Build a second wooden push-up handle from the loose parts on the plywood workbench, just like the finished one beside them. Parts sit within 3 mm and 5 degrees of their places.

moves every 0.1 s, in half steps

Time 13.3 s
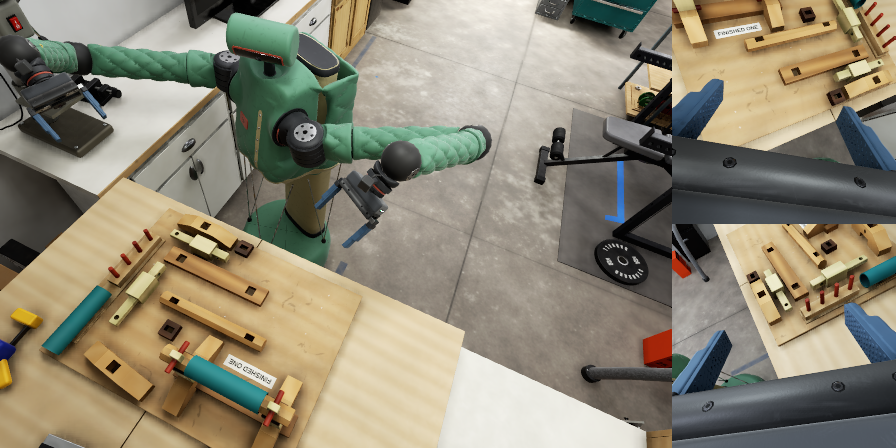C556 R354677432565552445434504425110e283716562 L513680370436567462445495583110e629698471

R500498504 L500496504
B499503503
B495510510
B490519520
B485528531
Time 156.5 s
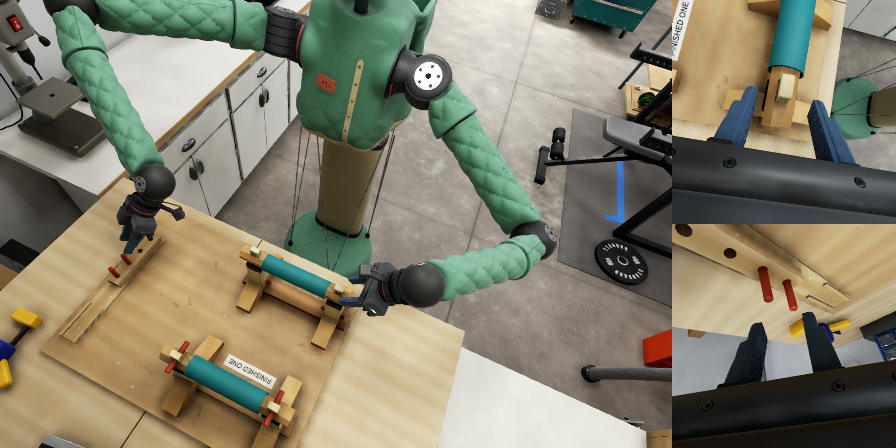C556 R381723373450579464552494415036e349628493 L524703339443578526541500591050e657705386

R461562508498486526500e491562487
R479540506498490518500e493556489
R489524505499494510500e497542488
Re501518488
hold
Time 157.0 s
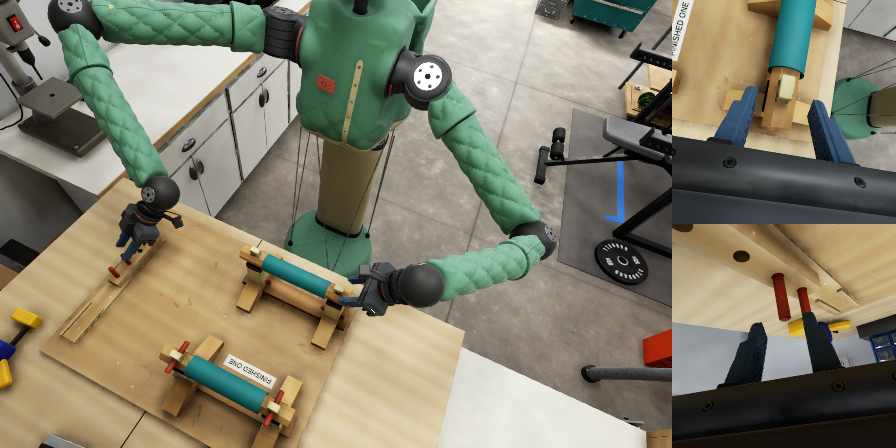C556 R376731373444572460557500418036e346638494 L524703339443578526541500591050e657705386

hold
hold
hold
R500498502
R500500500 L500498502
hold
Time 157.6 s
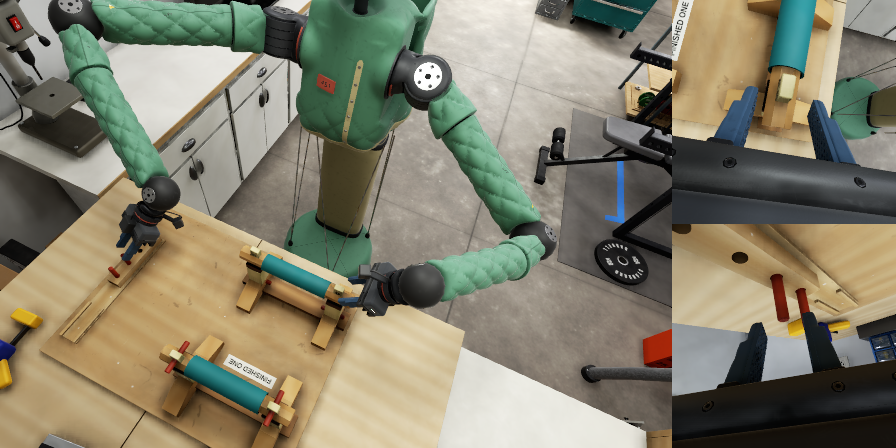C556 R376731373444572460557500418036e346638493 L524703339443578526541500591050e657705386

hold
R500496504
hold
R498504502
R494516499
R492522499500502502500
R492520499
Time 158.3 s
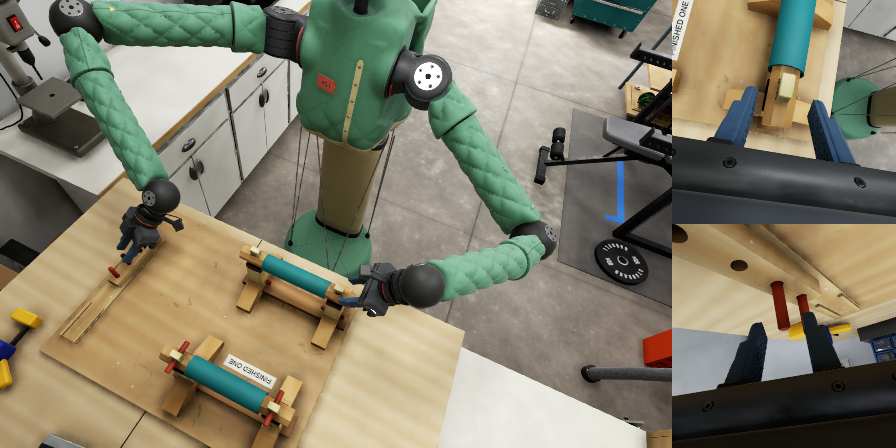C556 R376734372443572460557500418036e347640492 L524703339443578526541500591050e657705386

R494512499
R496506502
hold
hold
R500496504500500500464
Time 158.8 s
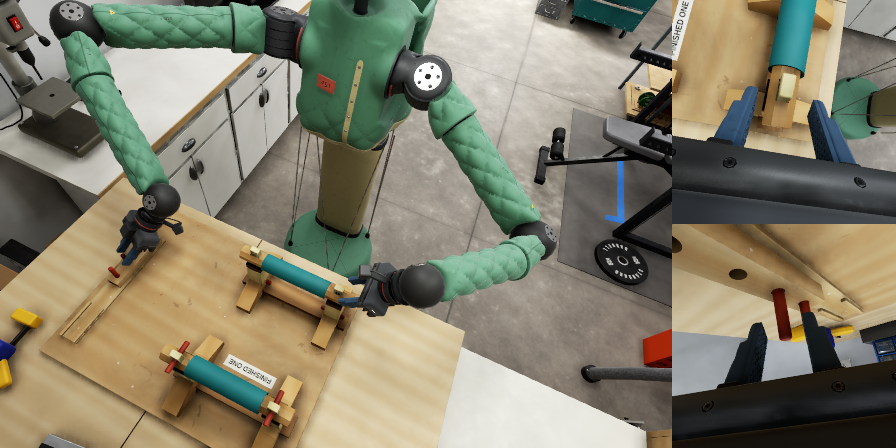C556 R375736372443572461557500418036e347641491 L524703339443578526541500591050e657705386

hold
hold
hold
hold
hold
R500476502 L495464506500510502500
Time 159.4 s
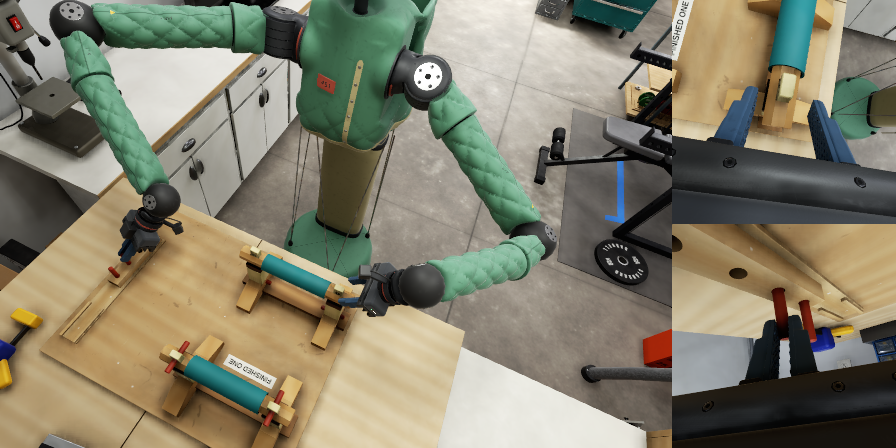C556 R375736372443572461557500418011e347641491 L524703339443578526541500591050e657705386

R502454504 L491436509502518504460
R515436511 L483432512503528506460
R532434521498500498500 L476456516505534507460
R554430527495508493500 L478494516505534507467
R569430531489516487500e509478489 L485526513505530507500
